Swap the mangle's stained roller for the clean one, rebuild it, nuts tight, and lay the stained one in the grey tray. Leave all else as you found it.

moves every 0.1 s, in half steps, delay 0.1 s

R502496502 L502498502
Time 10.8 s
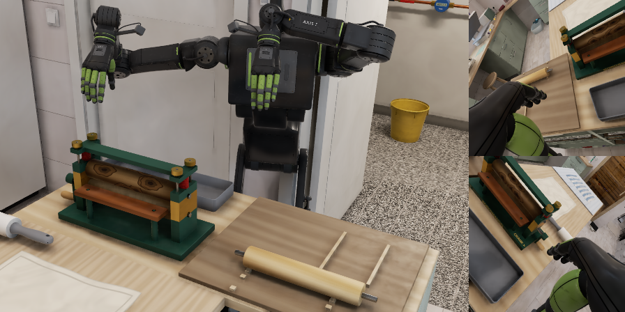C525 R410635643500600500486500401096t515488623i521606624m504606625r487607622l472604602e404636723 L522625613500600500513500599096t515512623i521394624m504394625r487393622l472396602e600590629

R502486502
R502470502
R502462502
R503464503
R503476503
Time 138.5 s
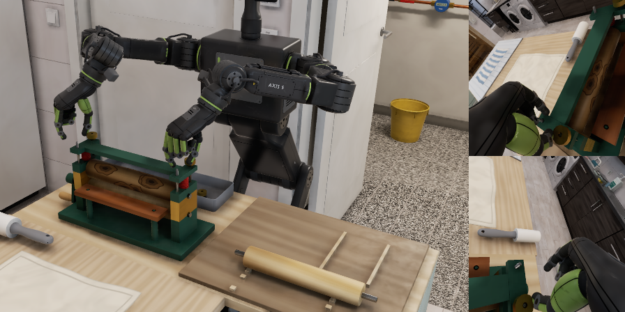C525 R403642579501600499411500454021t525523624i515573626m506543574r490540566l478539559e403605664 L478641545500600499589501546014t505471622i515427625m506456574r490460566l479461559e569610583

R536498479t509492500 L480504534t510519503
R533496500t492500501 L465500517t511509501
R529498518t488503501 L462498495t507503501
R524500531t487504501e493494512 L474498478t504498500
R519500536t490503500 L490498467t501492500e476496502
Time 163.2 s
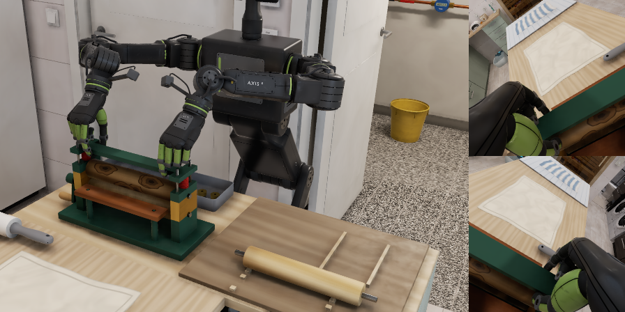C525 R418647573512599493454499411021t515521624i515571626m507544574r490541566l479539560e398613670 L469647547489599505545500589022t515479624i515428625m506456574r490460566l478461559e560609583

Rt500504500i500499500 Lt500496500i500499500
Rt500506499i500493499 Lt500496500i500499500
Rt501518496i502482495m500500497r500500498l500500498 Lt500490498i501511498m500500499r500500499l501500499
Rt502528491i504471490r500500497 Lt502480495i503524494m500500497r500500497l501500498
Rt503530489i505469488m500500497l500500497 Lt503472490i505533488l501500497
Rt503532489i505468488m500500497r500500497 Lt503472490i505530489m500500497r500500497
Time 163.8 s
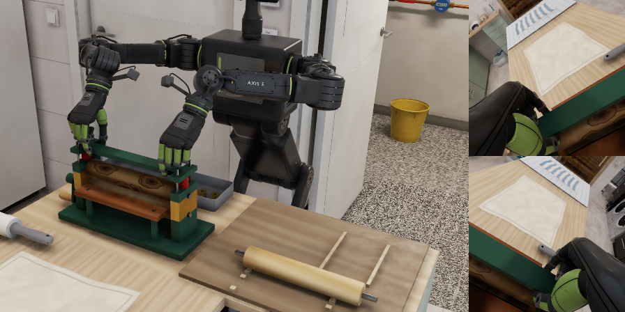C525 R418647573512599493454499411017t515524624i515569625m507544572r490541564l479539558e398613670 L469647546489599505545500589017t515475624i515430625m506456572r490460565l479461558e560609584

Rt503531489m500500497r500500497l501501498 Lt502470489i503531488m500500497r500500497l500500498
Rm500500497l501501498 Lm500500497r500500497l500500498
Rm500500497r500500497l501501498 Lm500500497r500500497l500500498
R506494500498498500500 L498494507500502502500
R506482500m500500497r500501497l500500498 L498482507t501470490m500500497r500500497l500499498
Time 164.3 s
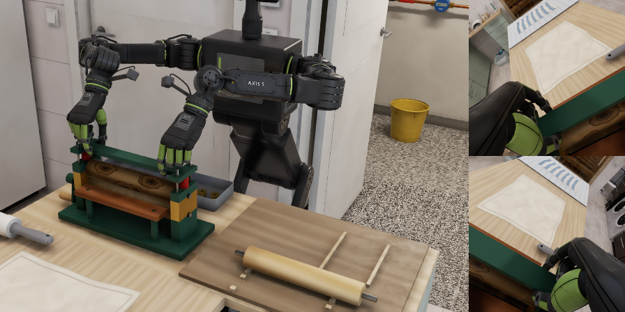C525 R418647574511599493454499411017t517524624i519569626m507544567r490541560l479540554e398613670 L470647546489599505544500590016t518475624i522431626m506456568r491460560l479460555e561609583

R506468500 L498468507
R506460500m500500497r500501498l500500498 L498460507
R507458502e507478494 L498460507t502470489m500499498r499499498l500499498
R507456502t502531489m500501498r499501498l500501498 L498458507
R505454505 L499456511
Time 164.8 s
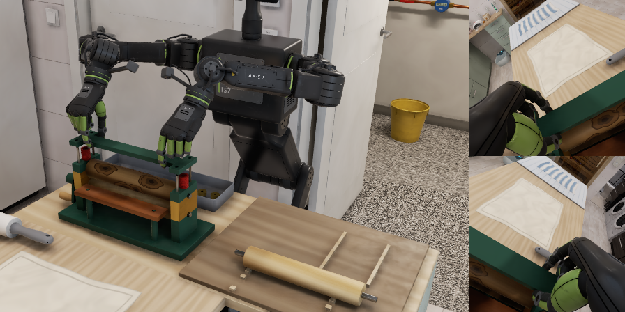C525 R418640574511599493454499411017t517524624i519569626m507544563r490542557l479541552e399609670 L470640546489599505544500590017t518475624i522431626m506456564r490460557l479459552e560605584

R508462516 L501462522t502470489m500499499r500498499l500499499
R512470532 L505472538
R518482555 L511484561e519484503
R521490575 L516492582500500500500
R522496589 L520496598
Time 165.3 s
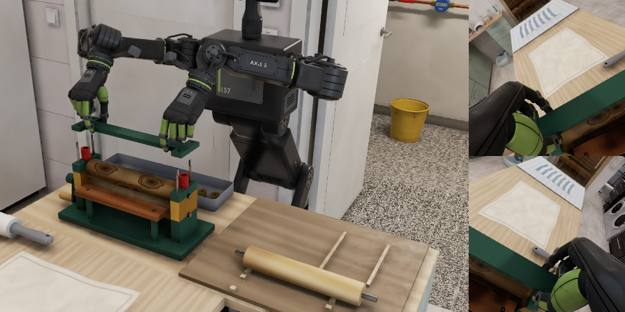C525 R419634582511599493454499411017t517524624i519569626m507545563r490542556l478542551e395607678 L472634555489599505544501590017t518475624i522431626m506455563r490458556l478458551e564601585

R524500597502496500500e474500568 L519502602t503470489r500499500
R523512593 L520514598500500500500
R523524585 L520526590
R521544575 L518544580e504506499
R518558565 L516560572e499514496
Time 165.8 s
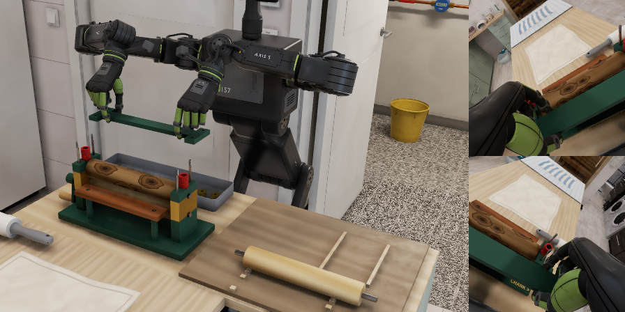C525 R424639606511599493455499411017t517524624i519569626m507545563r490542556l478542551e389610696 L477639580489599504542501591017t519475624i522431626m506455563r490457556l478458551e568601585

R517570560t503531489r500501500 L514572565502500500500e494524493
R516580556 L513582559e486530493
R515582550 L512582555t503470489i498532487
R513574544 L510576549
R513570534 L510570539
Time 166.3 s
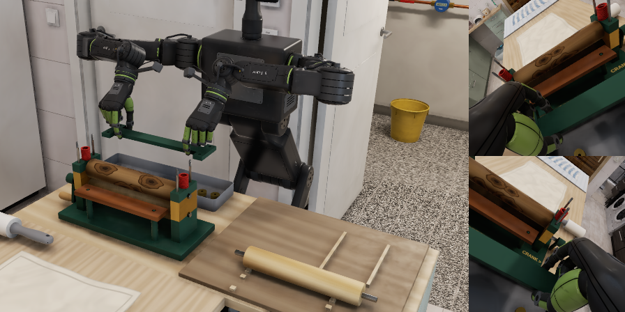C525 R427660621511599494455499411017t518524624i520569626m507545563r490543556l478542551e387619709 L480660595489599504542501591017t518475624i520431626m506455563r490457556l478458551e565609583

R511566526500498500500 L509566529t505469489i501530488
R508564516 L506566517
R504564509 L504566509e491536496
R503564503 L503564503500498500500
R502558501 L502556501
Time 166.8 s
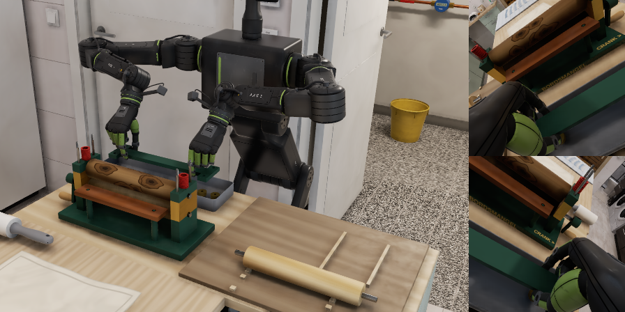C525 R429678626511599494456499410017t518524624i520569626m507545563r490543556l478542551e387626712 L481678601489599505543500590017t516475624i515431625m506455563r490457556l478458551e562620582

R503546503 L502544501
R504528501t504531489 L502528501
R504520501 L502520501
R502514501 L502516500
R502508501 L502508500
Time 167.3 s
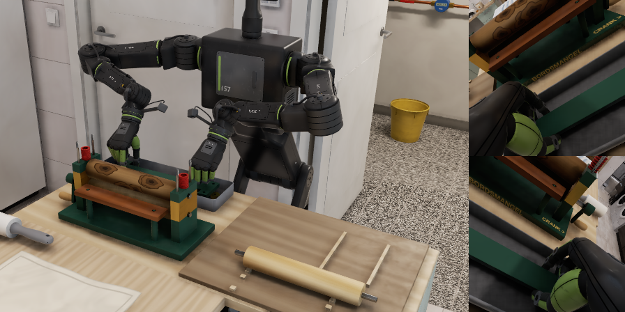C525 R429689626511599494456499410017t518524624i520569626m507545563r490543556l478542551e387629711 L481689600489599504542500591017t516475624i516431625m506455563r490457556l478458551e561626582

hold
hold
Rt502516496i499482495 Lt504484496i502515496
R502500501t500501500i500500501 L502500500t500499500i500500501
R502480501t500498500i501502500 L502480500t500502500i500498500
R500456500t500496500i501504500 L502458500t500504500i500496500e501470498
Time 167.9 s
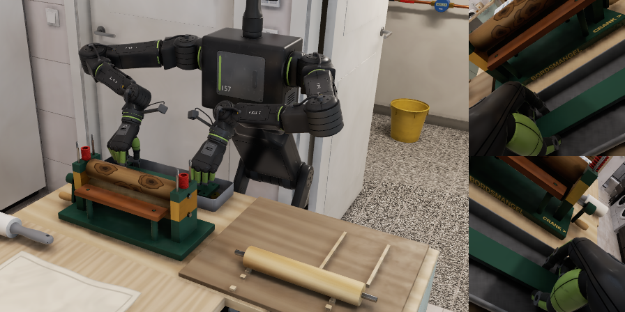C525 R429689626511599494456499410019t518523625i519571627m507545563r490543556l478542551e387629711 L481689600489599505542500591020t516477625i516430626m506455563r490457556l478458551e561625582

R500432498500500498500t499489499i500509499m500499503r500499502l500499501 L506434499500500502500t500511499i500490499m500501503r500501502l500501501
R498420499499500496500t498480499i498521499m500499506r500497503l501497503e497468511 L511422495t500521500i500479500m500501506r500500504l501503503
R490418492496500493500t498483500i497517499m500500507r500498506l500498505e498464515 L517424479503500505500t500517500i500484500r500501504l500502504
R478424485495500489500t498490500i496510499m500500506r500499504 L522432466504500509500m500500506r500502506l501502506
R469430475492500485500m500500506r500500503 L530440453505502513500t499502500m500501505r500502505
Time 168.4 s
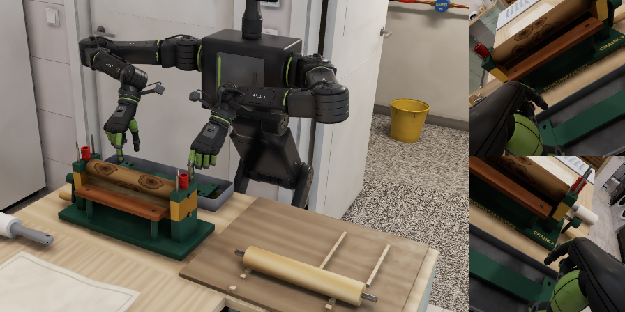C525 R427671625516598492456500410047t516504624i518590626m507544569r490540560l478539555e387622715 L483671597486599506542500591048t516496625i515411626m506456569r490458560l478460554e570615583

R459432469489502482500r500500502l500501503 L537446441508502515500m500501505r500501504l501500504e593488516
R452428463488502476500i499500500r500500502 L545444425509502518500l500500502e612490526
R447422460485500473500r500500502l501500502 L553436415510502522500r500500502l500500502
R448428457486500477500r500500502l501500501 L554436412512502524500
R452436454489502480500r500500502l501500501 L552438413512502524500
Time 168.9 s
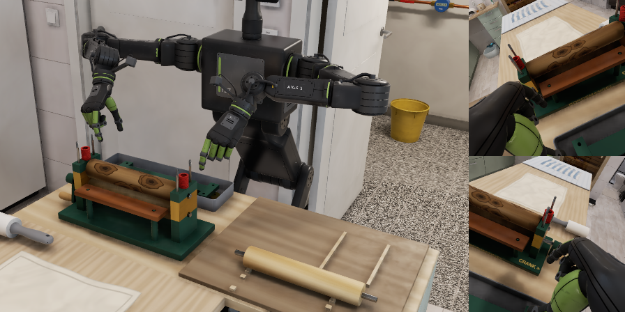C525 R415651614535592481455499411049t515503624i515590625m507544574r490540564l478540558e387620718 L494655578470594514544501590048t515497625i516410625m506457574r490459565l479461559e598614590

R456446447492502485500r500500502l500500501 L541444418509502520500
R458452440493500489500 L526450423506502515500
R459458434496500493500l500499501e501484438 L510456425505502511500
R462464429 L496458425504500507500
R471480427 L482462426501500506500
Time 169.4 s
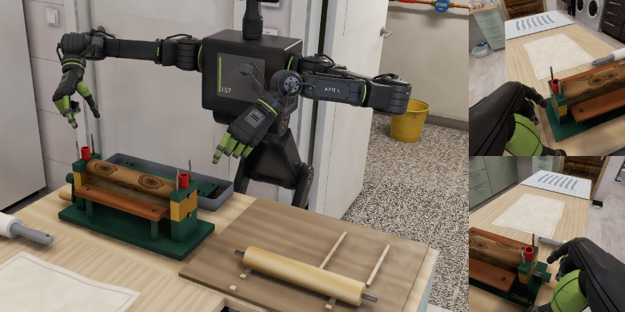C525 R403638598545586477455499411049t515503624i515590625m507544574r490540566l478539560e387616703 L501641556456587522545500589048t515497625i516410625m506457574r490460566l479461560e603614592

R483498430 L471468427
R501526444 L461480434e438490474
R517546461 L453498446e434492475
R523548478 L452524471e448504482
R520532491 L457546492
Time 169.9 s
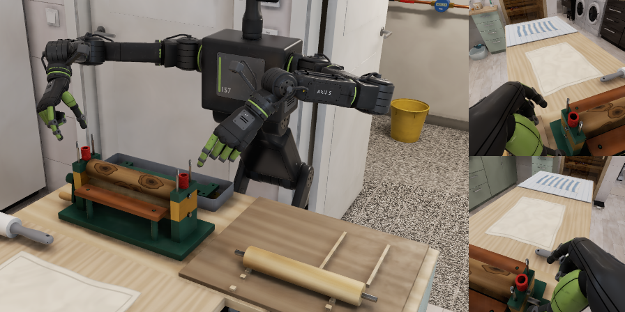C525 R402643582545586477455499411049t515503624i515590625m507544574r490540566l478539560e389618690 L491637538455586523546500589048t515497625i516410625m506457574r490460566l479461560e588613586

R512518499 L470546505
L482534511
L492516508
L499504504
hold
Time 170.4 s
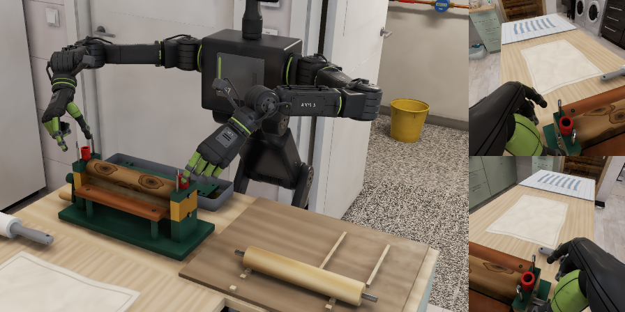C525 R404647581545586476455499411049t515503624i515590625m507544574r490540566l478539560e389619690 L484646539455587522545501589048t515497625i516410625m506457574r490460566l479461560e585616585

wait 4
L502498500
hold
hold
hold
Lt500501500i500499500m500500501
Lt500504500i502495500m499499511
Lt500509500i505489500m498487534
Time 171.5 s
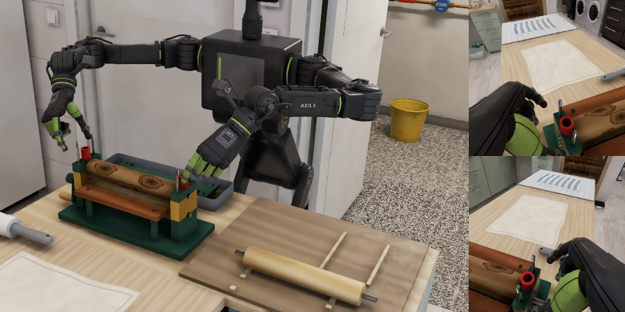C525 R403647581545586476454499411049t515503624i515590625m507544574r490540566l478539560e389619690 L484646539455586522545501589049t515497625i516410625m506457575r490460566l479461560e585616585

Lt500513499i506487499m499456547
Lt500512498i506491499m501442538
Li504494499m502451518
Lm502473502
Li501499500
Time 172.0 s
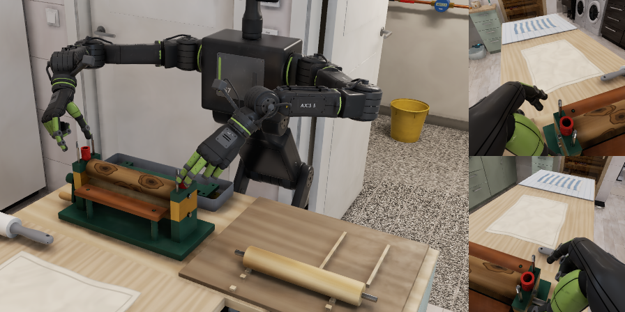C525 R403647581545586476454499411049t515503624i515590625m507544574r490540566l478539560e389619690 L484646539455587522545501589096t515512623i523394624m506400626r490460566l479461560e585616585

hold
Lm500499500
Rt500498501i501503501m499500506
Rt500493500i504508500m498506525
Rt500488499i506513499m498531545
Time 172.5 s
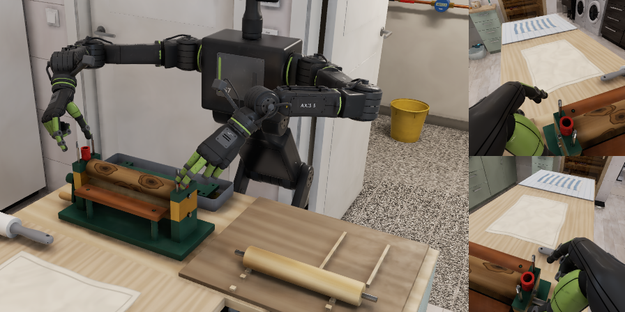C525 R403647581545586476454499411053t515501625i516594626m507543582r490540566l478539560e389619690 L484646539455587522545501589096t515512623i524394624m507394625r490460566l479461560e585616585

Rt500487499i507511499m498557544
Ri505508499m499549527
Rm503536506
Rm503515499
hold
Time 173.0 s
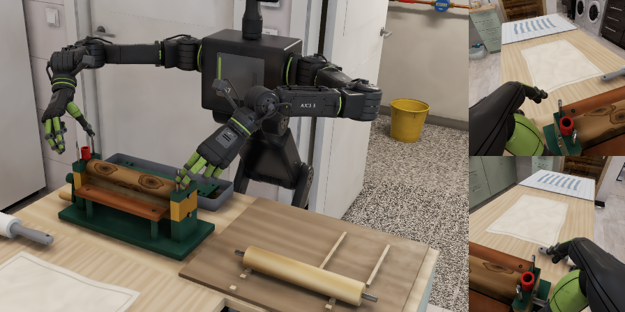C525 R403647581545586476454499411096t515488623i523606624m505603625r490540566l478539560e389619690 L484646539455587522545501589096t515512623i524394624m507394625r490460566l479461560e585616585

Rm501503500
hold
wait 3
R514516497t500511502i500495501m500495500 L492518508t500489502i500505501m500506500
R525534492 L481538513
R530544488500502502500i500494501m500495500 L477546514i500506500m500506500
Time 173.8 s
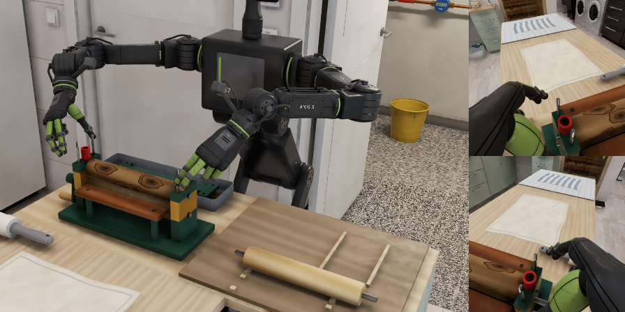C525 R406650580545586476454499411092t515496624i523601625m506603625r490540566l478539560e389621689 L482651540455587522545501589091t515505624i524399625m507398625r490460566l479461560e584618585

R526540487t500506500i500495500m500495500e503510487 L477542514t500495500i500505500m500506500
R520532491i500495500m500495500e503506489 L483532513t500496500i500505500m500506500
R514520497t499504500i500496500m500495500e502502491 L490522509i500506500m500506500
R506508500t499500500i500496500m500495500e503504497 Lt500495500i500505500m500506500
Ri500495500m500495500 L501500504i500505500m500505500
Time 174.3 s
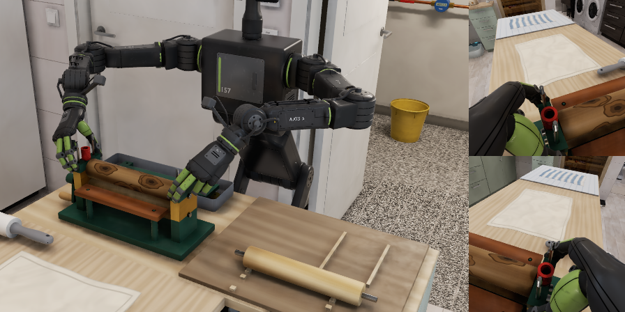C525 R410658578544586476454499411079t515501624i523595625m506596625r490540566l478539560e390622687 L478659542455587522545501589078t515499624i524406625m506406625r490460566l479461560e581621584

Ri500499500m500495500 Lt500495500m500503500
R502498501t500502500m500499500 Lt501482500i499509501m500508500r500500498l500500498
Rt501515501i500495501m500495500r500500499l501500498 Lt501470498i499515501m500514499r500500497l501500497
Rt501527499i500488501m500489499r500500497l501500497 Lt502466498i499517501m499516499
Rt502535497i499483500m500484498 Lt502465496i499519500m499518498r500500497l501499497
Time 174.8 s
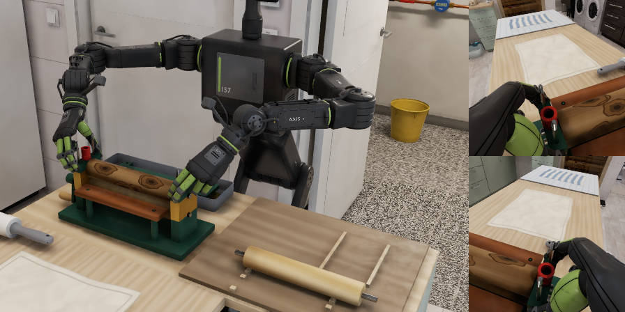C525 R410658578544586476454499411075t515503625i524593626m506593625r490540565l479539558e390623687 L478659542455587522545501589074t515497624i524408625m507408625r490460563l479461557e581621584

Rt502533497r500500497l501500497 Lr500500497
Rt502533496i499482500m499483498r500500497 Ll500500498
Ri499483500l501501497 Lr500500497l500500498
Rr500500497
Rl500500498 Lr500499497l500499498
Rr500501497l500500498
R500494502 L500494502
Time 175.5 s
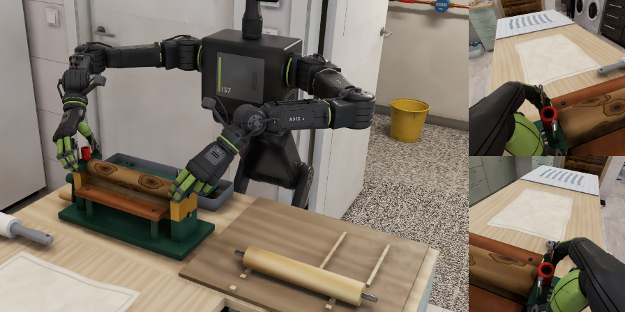C525 R410658578544586476454499411074t515503625i523592626m506593625r490540559l479539553e390623687 L478659542455587522545501589074t515497625i524408626m506408625r491459558l479460553e581621584

R500476502 L500476502r499499498l500499498
R502454501t501533496r499501498l500501499 L502454501
R502440501 L502440501e496470501
R503436503 L503436503
R502434501 L500434502
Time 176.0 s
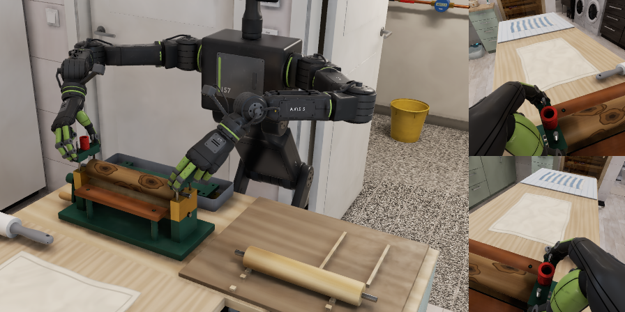C525 R410647578544586476453499411074t514504624i523592626m506593625r490541557l479541552e390619687 L478648542455586522545501589074t515497625i524408626m506408625r490458556l478459551e581615584

R502436501r500502499l500501499 L500436502
R502438501 L502436501
R502438508e505470495 L507438502500500498500
R506448523 L522446507
R510460541 L540458513
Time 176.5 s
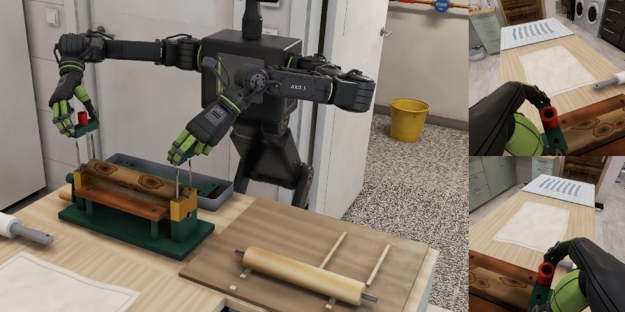C525 R410632579544586476454499411074t514504624i523592626m506593625r490543556l478542551e391612686 L480632542456587522545501589074t515497625i524408626m506408625r490458556l478459551e580609585

R515476558 L560476518
R517492570 L573492521500502502500e566504518
R517502578 L584502522e574506525
R518502582 L586512522
R518504582 L580530521
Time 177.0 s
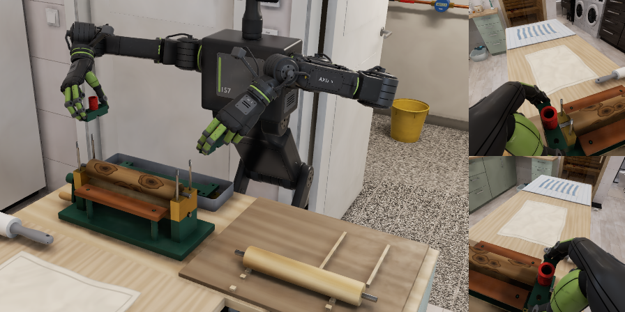C525 R415630598544587476453499412074t514504624i523592626m506593625r490543556l478542551e388613703 L499631548455586522546501589074t515497625i524408626m506408625r490458556l478459551e599610591

R517502578 L571546519502502500500
R514502563 L558562517
R509502543 L549574513
R505500521 L542582510500502500500
L540586511
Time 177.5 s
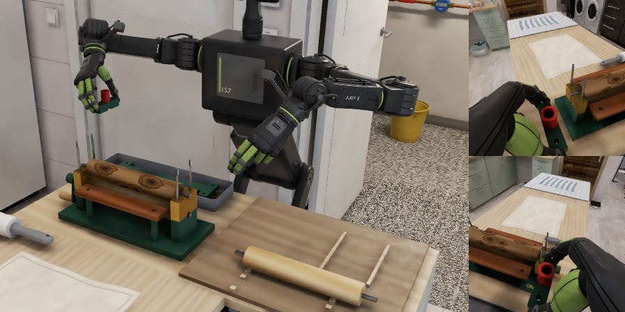C525 R418631612544587476453499412074t514503624i523592626m506593625r490543556l478542551e387615715 L514649552455586523547501588074t515497625i524408626m506408625r490458556l478459551e613619599

L540584511
L538580511e529516524
L532572511e521510519
L525562508
L516560506
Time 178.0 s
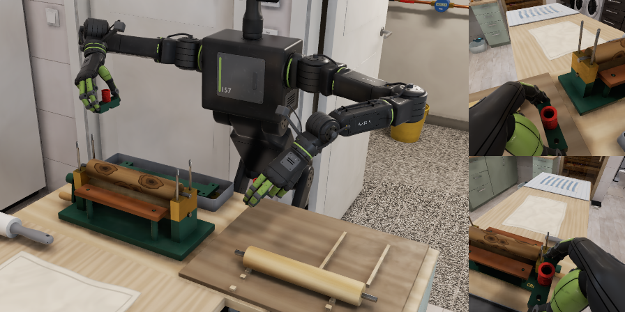C525 R418631612544587476454499411074t514503624i523592626m506593625r490543556l478542551e387615715 L523670554456587523547501588074t515497625i524408626m506408625r490458556l478459551e620624605

L509558504
L505560503
L501556504
L500542502
L500526502
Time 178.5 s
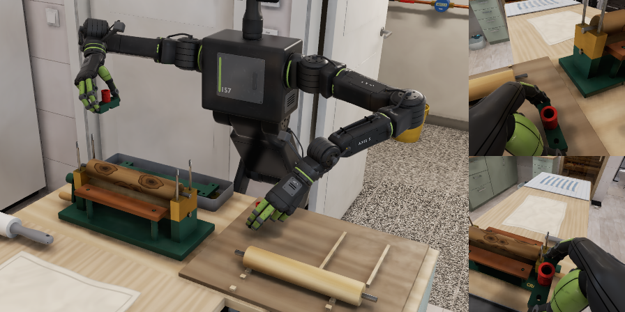C525 R418631612544587476454499411074t514504624i523592626m506593625r490543556l478542551e387615715 L524685554456587523547500588074t515497625i524408626m506408625r490458556l478459551e620628605

L500520502
L500516502
L500508502
hold
hold
hold
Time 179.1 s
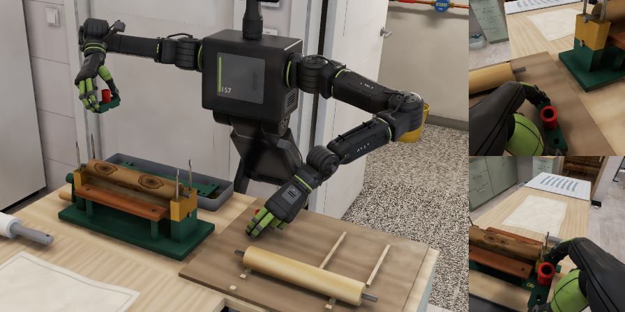C525 R418631612544587476454499411074t514504624i523592626m506593625r490543556l478542551e387615715 L524689554456587523547501588074t515497624i524408626m506408625r490458556l478459551e619629604

hold
R500498502
hold
Rt503533497m500483499
hold
R500498502
hold
Lt500476499i499513500m500512499r500499500
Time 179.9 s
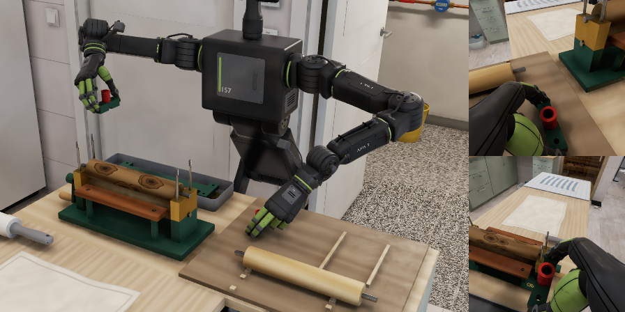C525 R418631612544587476454499411074t515503625i523592626m506592625r490543556l478542551e387615715 L524689554456587523547501588074t515497625i524408625m506408625r490458556l478459551e619629604

Lt500493500i500504500m500504500
Lt500501500i500499500m500499500r500501500
L500498502t500503500i500496500m500496500r500501500
L504494501t500505500i500494500m500494500
L514478497t500509500i500492500m500490500r500501502l501502502
L522458490t500507500i500496500m500494500r500501506l500502505
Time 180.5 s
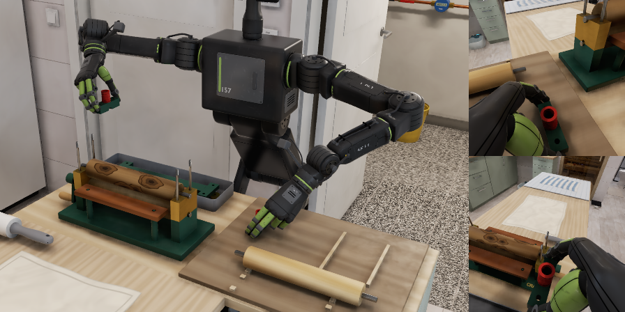C525 R418631612544587476454499411074t515503625i523592626m506592625r490543556l478542551e387615715 L525687554456587523547500588087t515504624i524401625m507402625r490459557l478459551e620629605

L527438485t500503500m500498500r500501505l500501504
L526428481500500498500l500501503
L512426481497500495500r500500502l500499503
L491428482493500489500r500500502
L471430483492500484500r500500502l500499503e469476468
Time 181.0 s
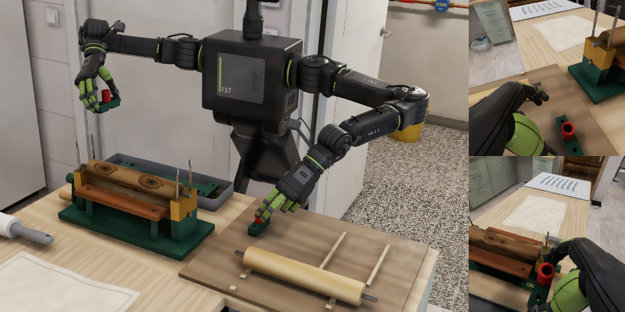C525 R418631612544587476454499411074t515503625i523592626m506592625r490543556l478542551e387615715 L529670549459589521547501588092t515507624i524400625m507399625r490460563l478460557e621625606

Re500494502 L454430483489500480500r500500502e454470458
R499498502 L435420477485498475500r500500502e430464443
L424412476484498471500r500500502l501501501e410458438
L420408477482498469500e397442443
L421416481484498471500r500500501
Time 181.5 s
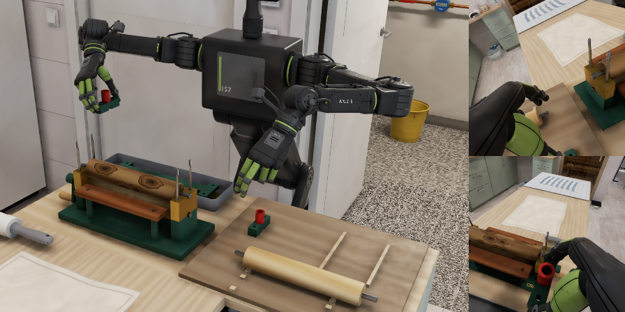C525 R417632612544587476454499411074t515503625i523592626m506592625r490543556l478542551e387615716 L513649541482598509546500589092t515507624i524400625m507400625r490460565l479461560e601613592

L419424489486498477500
L418440500489500480500
L414456511490500484500
L410468520493500489500
L406480530e408474496
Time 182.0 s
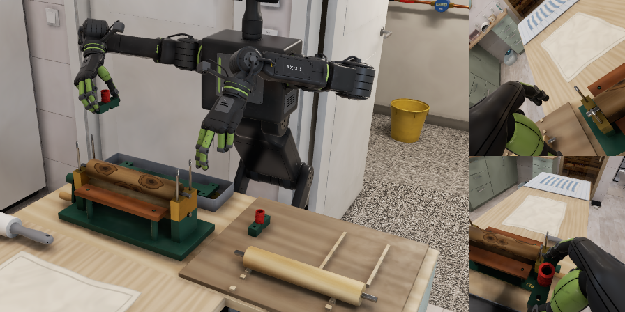C525 R417631612544587476454499411074t515503625i523592626m506592625r490543556l478542551e387615716 L490634541499600500545500589092t515507624i524400625m507400625r490460566l479461560e574602586

L401490539e410478502
L394496545498500500500
L388496548
L392496547
L403504543
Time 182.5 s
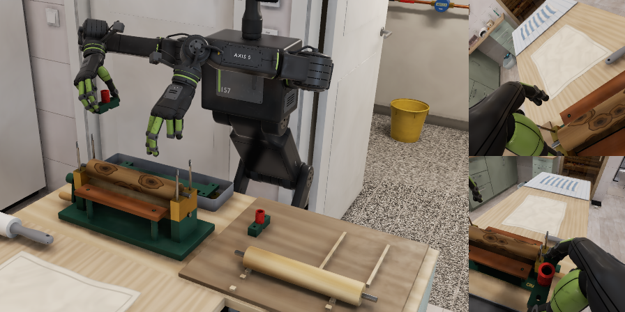C525 R417632612544586476454499411074t515503625i523592626m506592625r490543556l478542551e387615716 L460632553500600499545501589092t515507624i524400625m507400625r490460566l479461560e546598588

L420522536e417506523
L437542528e439512519
L459560518
L480568511
L495558505
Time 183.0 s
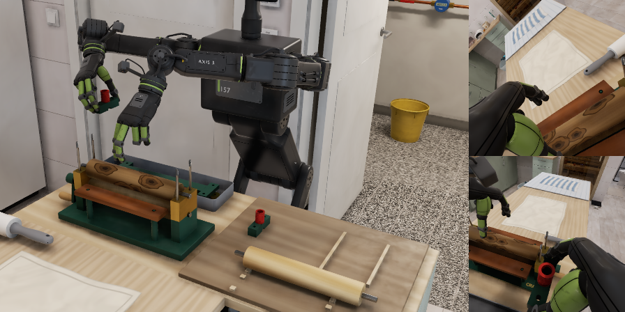C525 R417631612544586476454499411074t515503625i523592626m506592625r490543556l478542551e387615716 L444645559500600499545501589092t515507624i524400625m507400625r490460566l479461560e532603592

L502538501
L504516501
hold
hold
L502498501
Lt500499500i500501500m500502500
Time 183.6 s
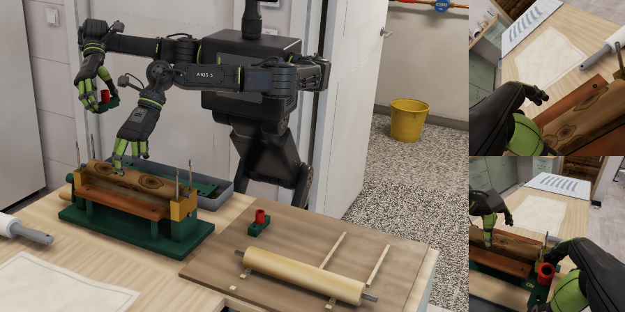C525 R417631612544586476454499411074t515503625i523592626m506592625r490543556l478542551e387615716 L444651559499600499545501589092t515507624i524400625m507400625r490460566l479461560e533606591

L502510501t500495500i500505500m500505500
L503528503m500506500
L503542503t500496500i500505500m500505500
L503546503t500496500i500505500m500505500
L504536501t500496500i500505500m500505500
